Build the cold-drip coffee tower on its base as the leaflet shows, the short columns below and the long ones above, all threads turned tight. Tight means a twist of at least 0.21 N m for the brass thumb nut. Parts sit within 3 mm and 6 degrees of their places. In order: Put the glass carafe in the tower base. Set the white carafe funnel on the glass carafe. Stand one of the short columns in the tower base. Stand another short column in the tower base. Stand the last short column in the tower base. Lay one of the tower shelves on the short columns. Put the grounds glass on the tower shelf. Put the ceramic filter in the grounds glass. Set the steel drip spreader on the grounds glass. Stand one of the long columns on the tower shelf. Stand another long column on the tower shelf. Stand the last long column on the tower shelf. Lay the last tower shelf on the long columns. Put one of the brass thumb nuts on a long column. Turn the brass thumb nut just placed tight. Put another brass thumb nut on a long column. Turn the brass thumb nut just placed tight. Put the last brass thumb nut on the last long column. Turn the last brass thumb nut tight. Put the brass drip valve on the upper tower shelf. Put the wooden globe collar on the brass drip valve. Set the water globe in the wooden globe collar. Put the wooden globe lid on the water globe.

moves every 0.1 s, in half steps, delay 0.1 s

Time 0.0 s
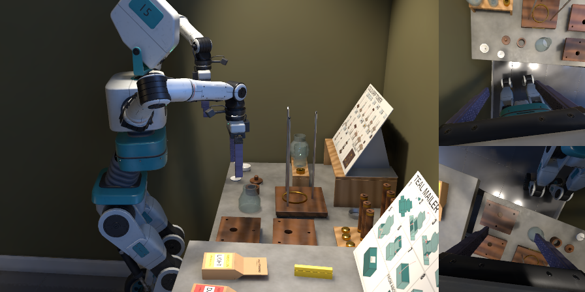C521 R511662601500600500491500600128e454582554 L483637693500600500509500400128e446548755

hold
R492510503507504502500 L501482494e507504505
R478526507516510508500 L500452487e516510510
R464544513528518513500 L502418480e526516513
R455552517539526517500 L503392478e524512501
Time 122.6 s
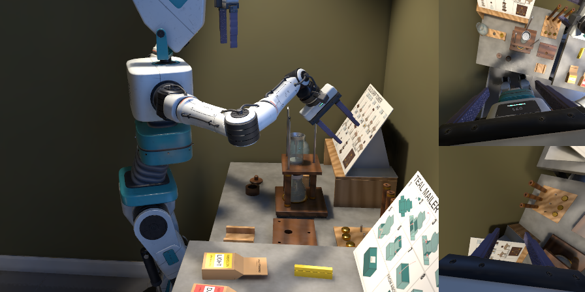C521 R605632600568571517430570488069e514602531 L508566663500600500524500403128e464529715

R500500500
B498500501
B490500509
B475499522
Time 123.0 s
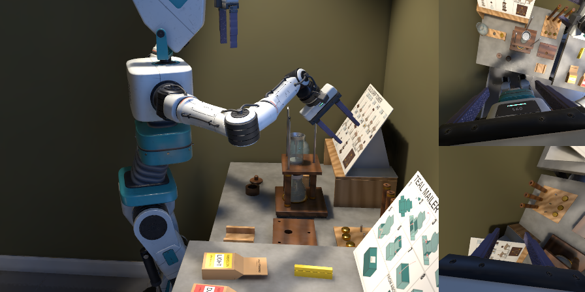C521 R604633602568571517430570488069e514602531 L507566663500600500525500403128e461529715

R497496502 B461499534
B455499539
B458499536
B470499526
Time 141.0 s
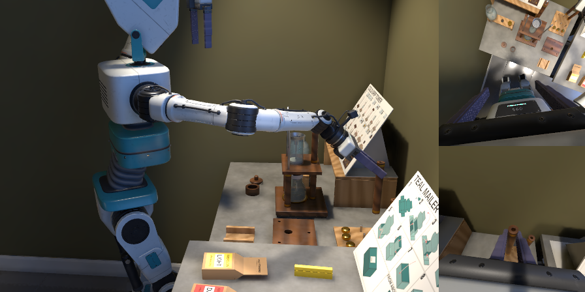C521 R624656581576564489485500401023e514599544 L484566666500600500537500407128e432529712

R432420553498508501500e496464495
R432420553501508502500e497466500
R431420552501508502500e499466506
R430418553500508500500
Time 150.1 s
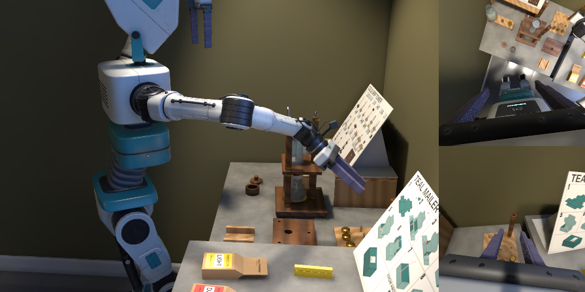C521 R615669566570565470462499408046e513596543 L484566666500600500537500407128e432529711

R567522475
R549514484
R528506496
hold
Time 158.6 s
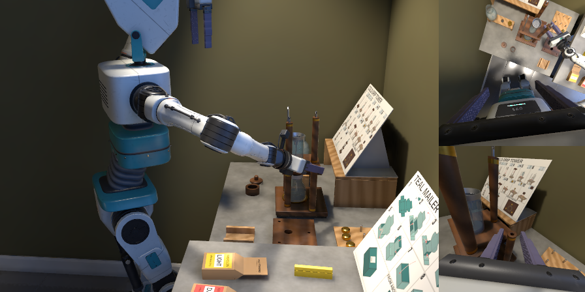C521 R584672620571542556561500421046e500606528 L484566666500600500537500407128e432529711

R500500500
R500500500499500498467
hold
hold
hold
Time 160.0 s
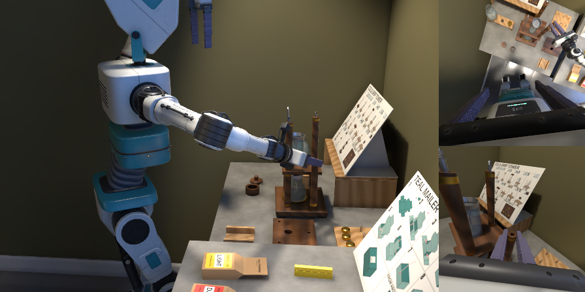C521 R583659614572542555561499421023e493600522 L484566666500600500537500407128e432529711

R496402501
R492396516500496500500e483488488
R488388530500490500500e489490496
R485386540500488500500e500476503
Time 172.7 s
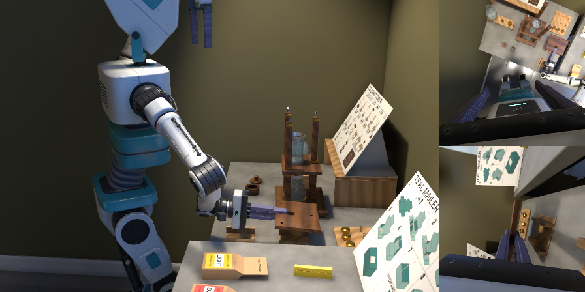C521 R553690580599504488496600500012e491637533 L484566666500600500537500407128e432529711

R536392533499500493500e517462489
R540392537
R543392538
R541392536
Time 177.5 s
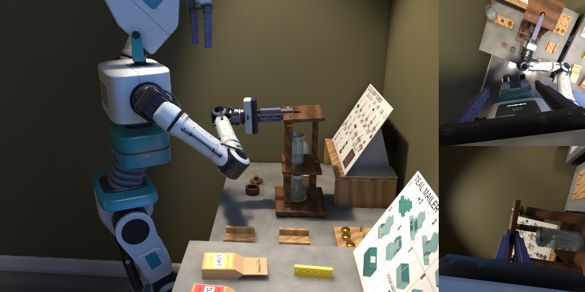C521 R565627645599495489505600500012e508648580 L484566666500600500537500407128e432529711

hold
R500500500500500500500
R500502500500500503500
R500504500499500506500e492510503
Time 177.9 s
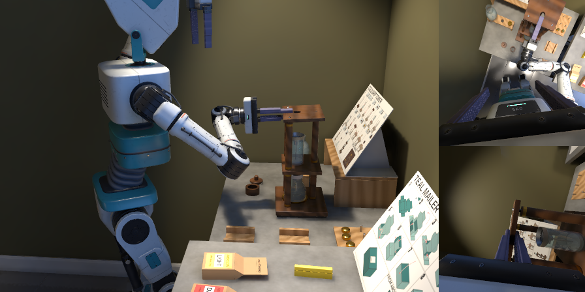C521 R565627645599497489503600500012e508648580 L484566666500600500537500407128e432529711

R500504500499500506500e487516506
R499504498e487516506
R499506498500500500500e487516503
R500506500e488512501
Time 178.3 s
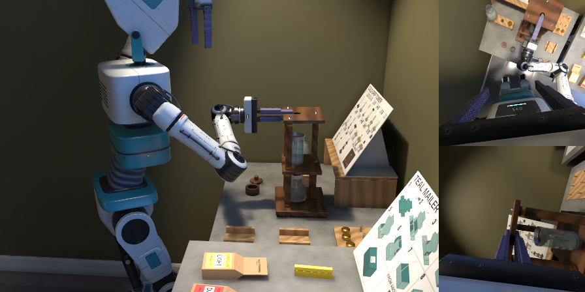C521 R565628645599500489500600499012e506651581 L484566666500600500537500407128e432529711

R500504500
hold
hold
R500500500
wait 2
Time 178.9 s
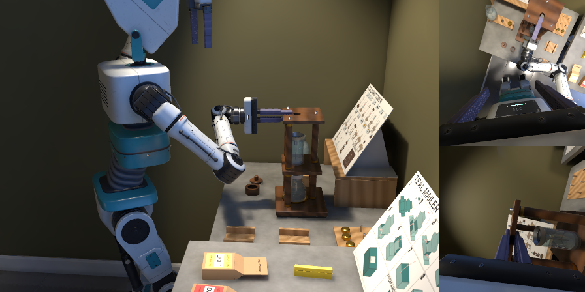C521 R565629645599500489500600500012e505652581 L484566666500600500537500407128e432529712

hold
hold
hold
hold
hold
R500500500500500500511
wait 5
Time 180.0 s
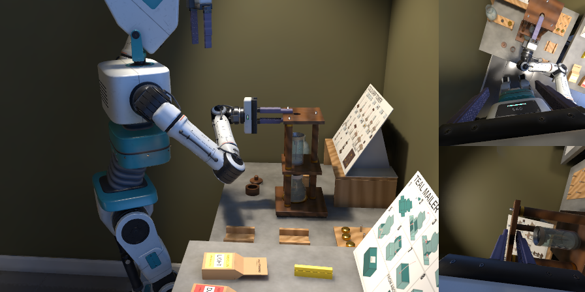C521 R565629645599500489500600500023e505652581 L484566666500600500537500407128e432529711

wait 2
R478502502e486516508
R455502505e468532518
R439502507e454544526
R437500507e447546529
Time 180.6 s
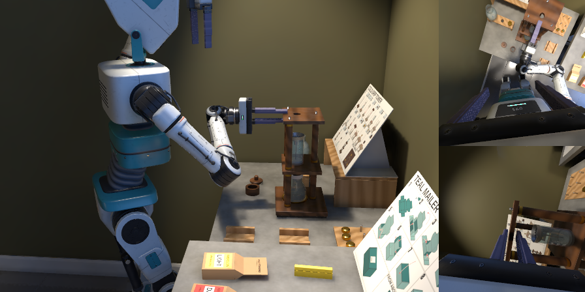C521 R557629646599500490500600500023e499658584 L484566666500600500537500407128e432529711

R447500504e449540525
R462500504e458528521
R481500502e476516511
R493500501
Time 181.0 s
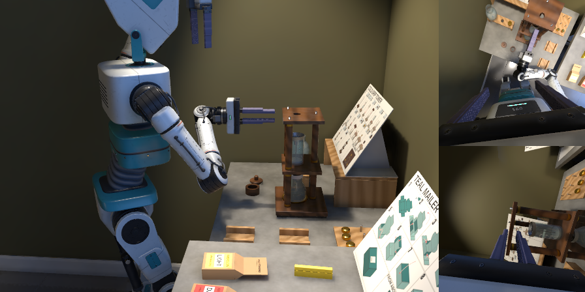C521 R548629647599500490500600500023e490664588 L484566666500600500537500407128e432529711

hold
hold
B500500501
B504500510
B510500527
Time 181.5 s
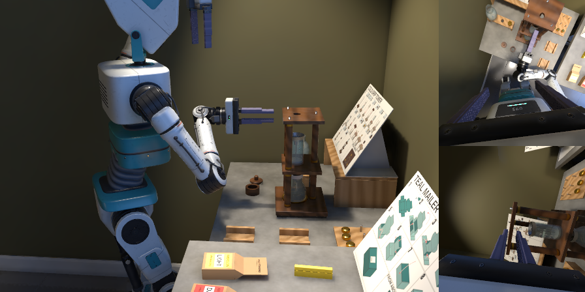C521 R548629647599500490500600500023e491665589 L484566666500600500538500407128e432529712

R502502503498500501500 B516501545
B521501556
R501500504 B523501561
L498500501 B521501558
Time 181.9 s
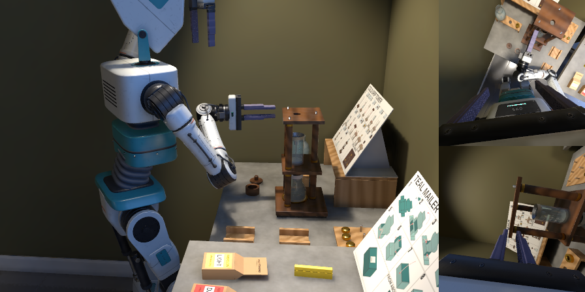C521 R552629670600500504500600499023e505664606 L485566679500600500550500414128e427529717

B517501548
B511501532
R498498497 L500500497 B505500514
R501498494 L502500496
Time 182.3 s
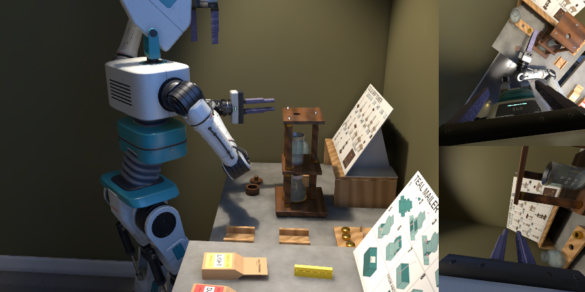C521 R553629690599500516500600499023e513664618 L485566691500600500561500421128e423529721

hold
hold
hold
hold
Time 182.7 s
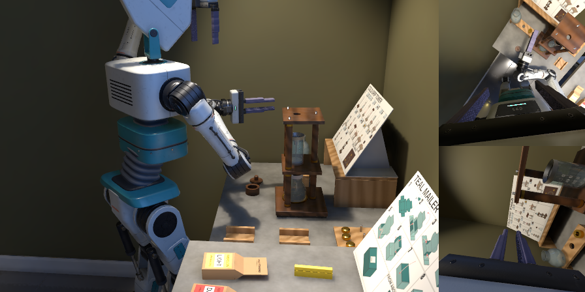C521 R553629689599500516500600499023e513664617 L486566690500600500561500421128e424529720

hold
R518488491e491508492
R540474479500500503500e479516486
R563462463497498510500e492508483
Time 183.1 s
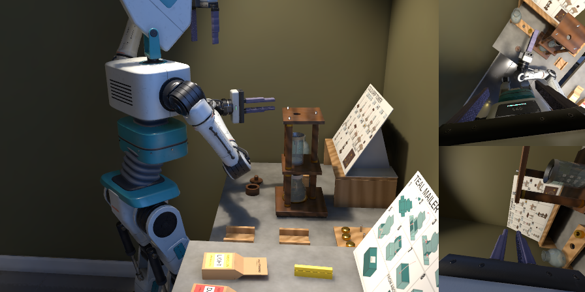C521 R556627688599501516500600499023e511666616 L486566690500600500561500421128e424529721

R578454451496498514500
R587454442493498521500
R588460434491496527500
R583470424492496532500
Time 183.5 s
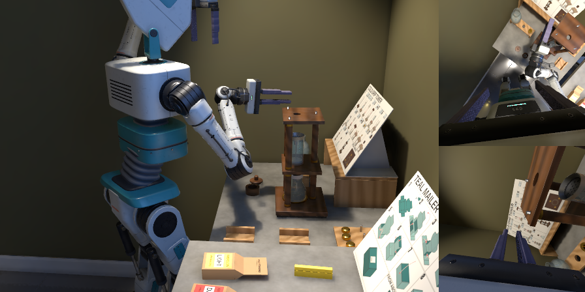C521 R573618677597515518486599495023e518662614 L486566690500600500561500421128e424529721

R578476418490496533500
R574484413490496533500
R568492408490498533500
R563502402490498536500
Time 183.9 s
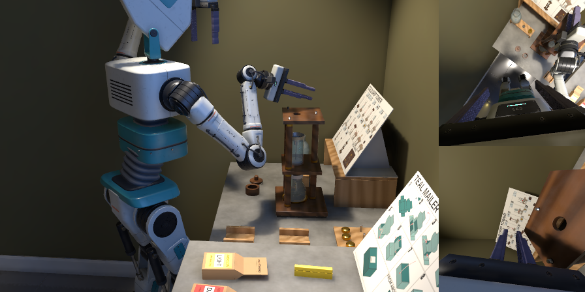C521 R590613659590539519462592487023e529652611 L486566690500600500561500421128e424529721

R559510397490496536500e543454458
R554522397490496533500e540450412
R548534396490496533527e530452390
R538554399490498533500e510462390
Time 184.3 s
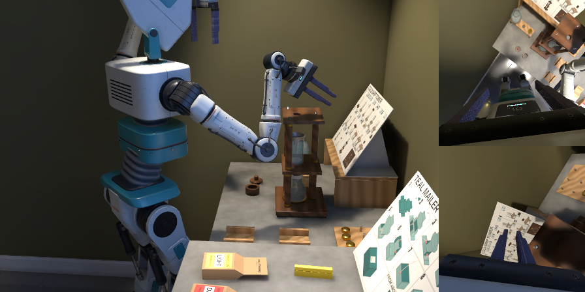C521 R603617636576563517441578479023e537642595 L486566690500600500561500421128e424529721

R529572408490496533500e494466385
R521588420490496533500e481466382
R510600429492496535500e475460390
R500608439492496535500e473458407
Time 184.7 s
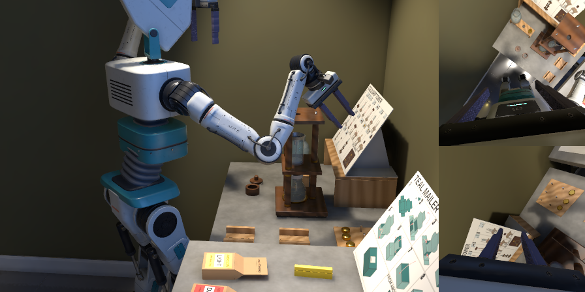C521 R608634617557581514423558472050e534634570 L486566690500600500561500421128e424529721

R495612448490496533500e476460427
R491616453489496534500e483480460
R490616455489496534500e494498489
R490616455490496533500e499510506
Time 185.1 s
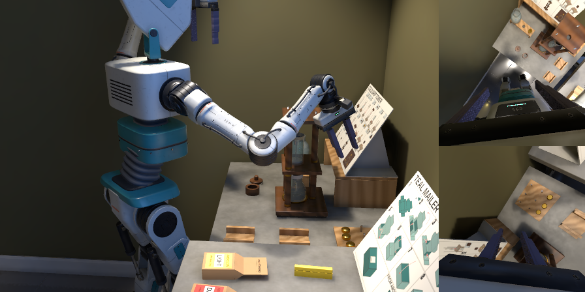C521 R607658605533594509412534467050e530629561 L486566690500600500561500421128e424529721

R488614453490496533500e502516516
R490614452492496532500
R493610455491496527500
R493602459492498519500
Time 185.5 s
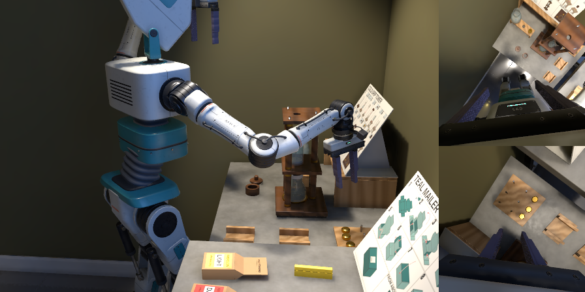C521 R605684595508600503408509462050e532633565 L486566690500600500561500421128e424529721

R496590465496500511500
R498570471497500505500
R500550480
R501524489
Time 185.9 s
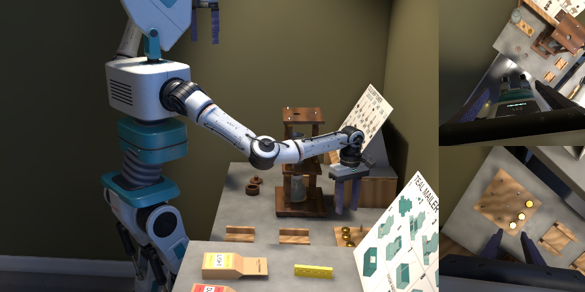C521 R604701588499600500408500461050e532636568 L486566690500600500561500421128e424529721

hold
hold
R500500500500500500500
hold
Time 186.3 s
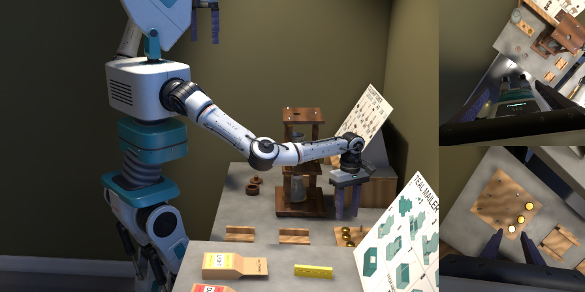C521 R604704587500600500408500462050e531636568 L486566690500600500561500421128e424529721

hold
hold
R501518502
R501536502
R500546500
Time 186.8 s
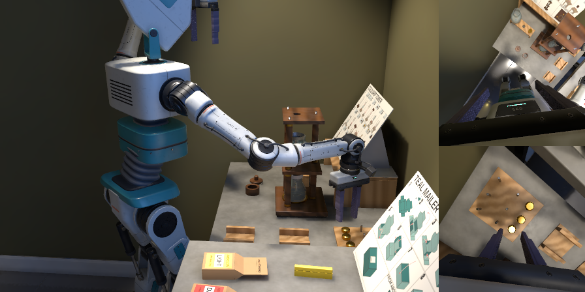C521 R604707587500600500408500461050e531637569 L486566690500600500561500421128e424529721

R500544497
R500542500
R500536500
R502520499
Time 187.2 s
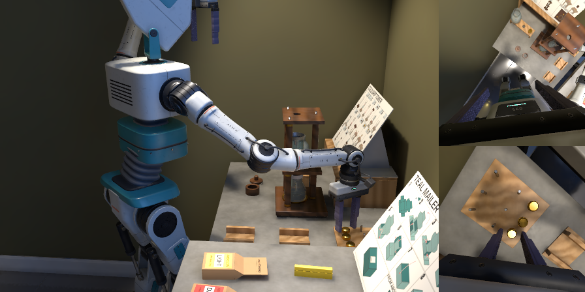C521 R604716587500600500408500461050e531640572 L486566690500600500561500421128e424529721

hold
R500500500
R500500500500500500469
hold
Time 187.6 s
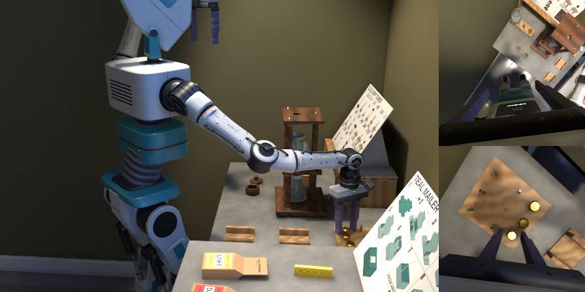C521 R604717587500600500408500462050e531640572 L486566690500600500561500421128e424529721

hold
hold
hold
hold
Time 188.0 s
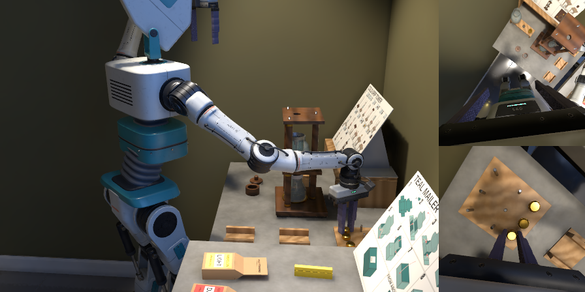C521 R604717587500600500408500462027e531640572 L486566690500600500561500421128e424529721

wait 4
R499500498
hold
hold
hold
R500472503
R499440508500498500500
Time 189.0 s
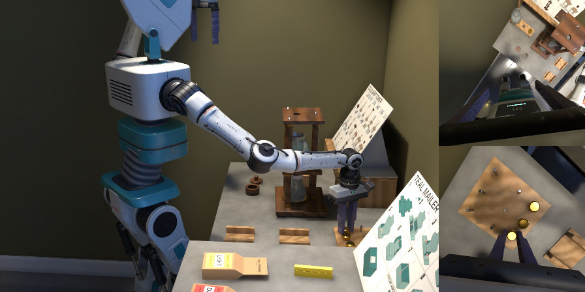C521 R604717587499600500408500462027e531639571 L486566690500600500561500421128e424529721

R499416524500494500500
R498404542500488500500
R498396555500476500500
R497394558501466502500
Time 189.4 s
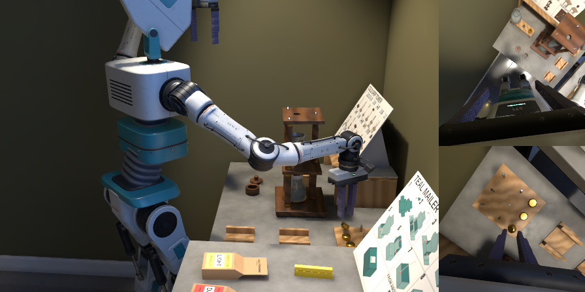C521 R604698593501600500411501455019e533635569 L486566690500600500561500421128e424529721

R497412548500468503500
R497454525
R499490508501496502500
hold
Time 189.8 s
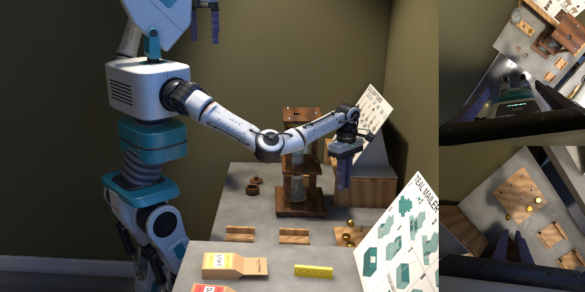C521 R603683601500600499420500440019e536631572 L486566690500600500561500421128e424529721

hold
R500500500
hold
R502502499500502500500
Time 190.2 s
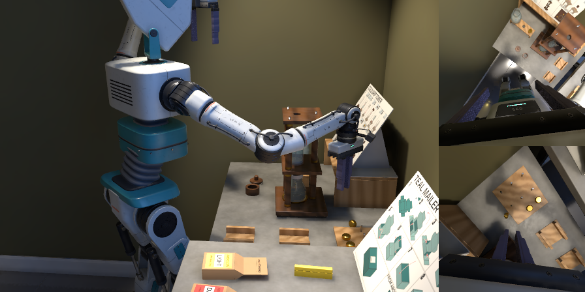C521 R603683602500600500420500440019e536631572 L486566690500600500561500421128e424529721

R508510501499514498500
R518520504499528496500
R521526504499544493500
R520528502498558491519
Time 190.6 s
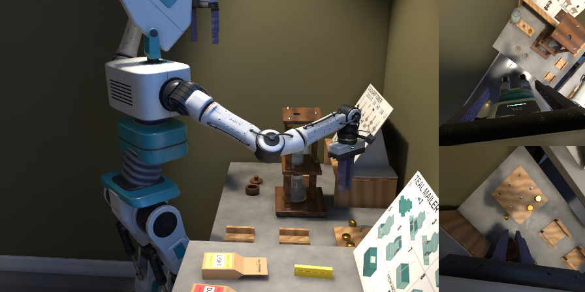C521 R606686602502600500412501453019e536633574 L486566690500600500561500421128e424529721

R516530500497564490500
R513528500497564490500
R510528500499564488500
R510530497499564488500
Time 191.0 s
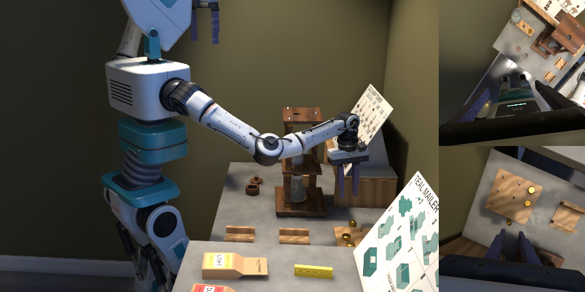C521 R609692602508600495400508498038e535637577 L486566690500600500561500421128e424529721

R509530498497564490500
R507530499498564491500
R506530498500564490500
R505530496497564490500
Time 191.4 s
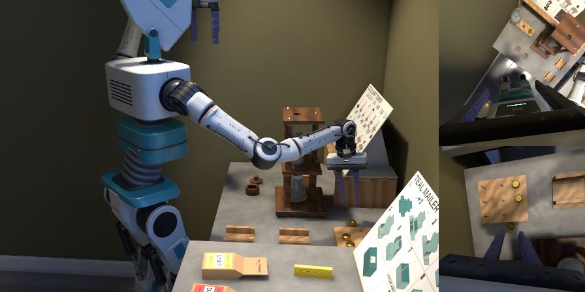C521 R611699602512599489412515545038e534641581 L486566690500600500561500421128e424529721

R503528498497558490500
R503526500498552491500
R503526498498540494500
R503524500499526496500
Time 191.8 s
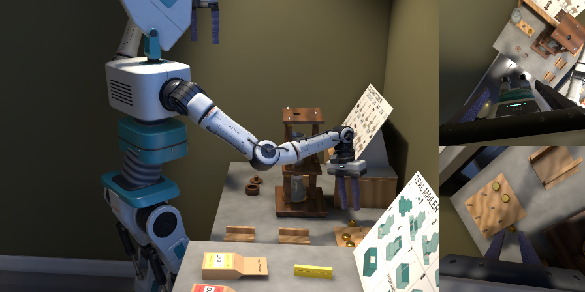C521 R612705601512598482439521577038e534644586 L486566690500600500561500421128e424529721

R503516500500512497500
R500506500
R500500500500500500500
hold
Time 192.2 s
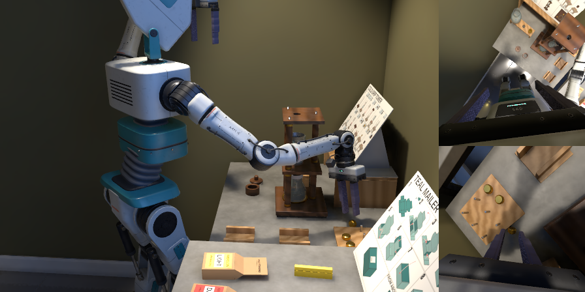C521 R612708601512597481446523581038e534645587 L486566690500600500561500421128e424529721

hold
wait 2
R502510499
R502522496
R503526495
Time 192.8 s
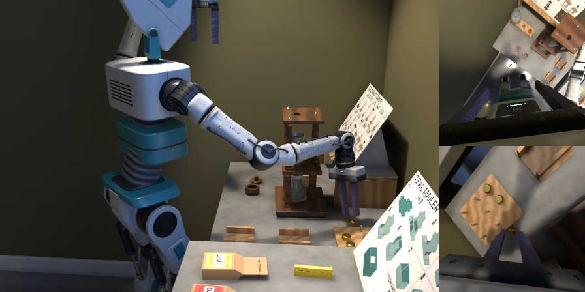C521 R612710601512597481446522581038e534645588 L486566690500600500561500421128e424529721

R503526495500502500500
R503524498
R503524498
R505524496
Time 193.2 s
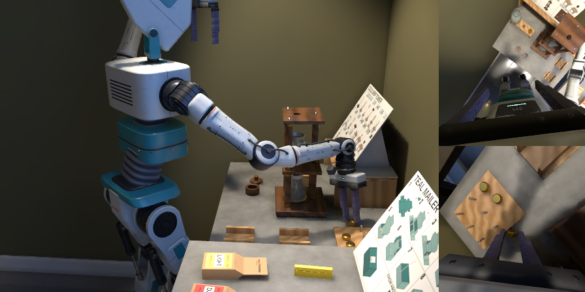C521 R613715600512597481447522582038e534645589 L486566690500600500561500421128e424529721

R505522496
R503514498
hold
hold
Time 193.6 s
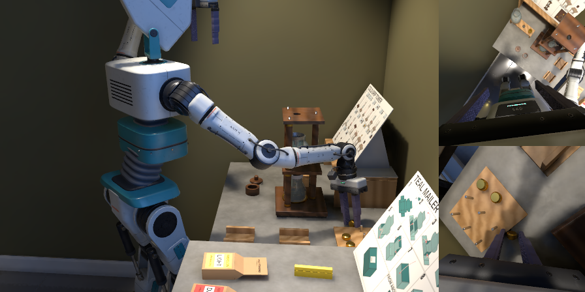C521 R614719599512597481447522582038e534645591 L486566690500600500561500421128e424529721

R498500501500500500480
hold
R500500500
hold
hold
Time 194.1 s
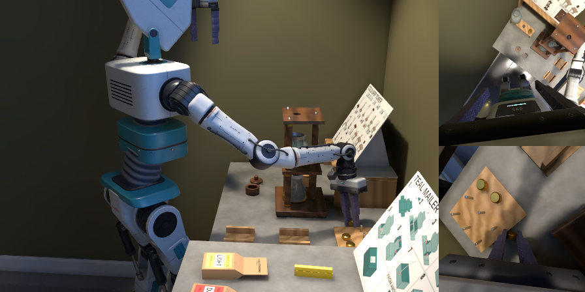C521 R614719599512597481447522582027e534645591 L486566690500600500561500421128e424529721

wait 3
R497470505
R493438508502502499500
R486416498508506504500
R479410489517514509500
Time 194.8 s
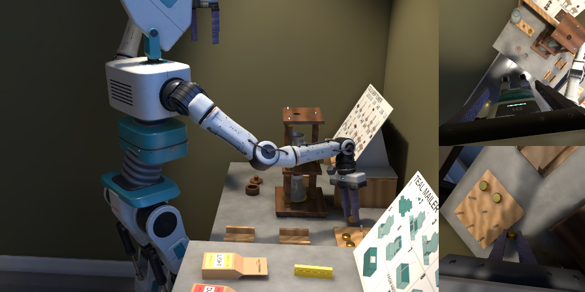C521 R613710601512598482448522583027e533645586 L486566690500600500561500421128e424529721

R480414485530522512500
R480426485537526514500
R480432488538528516500
R481432489538530516500
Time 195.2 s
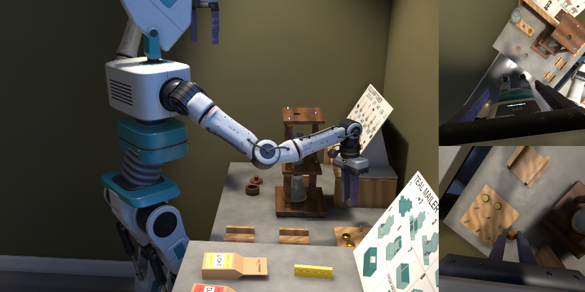C521 R608692597503600504462498592027e535640580 L486566690500600500561500421128e424529721

R483432488538530516500
R484432490538528516500
R486432488538528516500e500468464
R486430488540530515500e494468451
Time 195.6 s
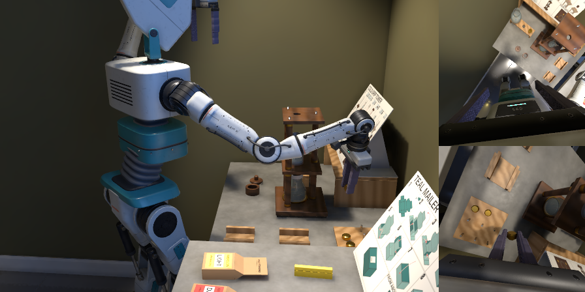C521 R605677595495594533485467593027e536634574 L486566690500600500561500421128e424529721

R486428486540530515500e490472452
R486428486538528516500e487472454
R486426488538528516500e483478455
R485426491540530515500e475490456
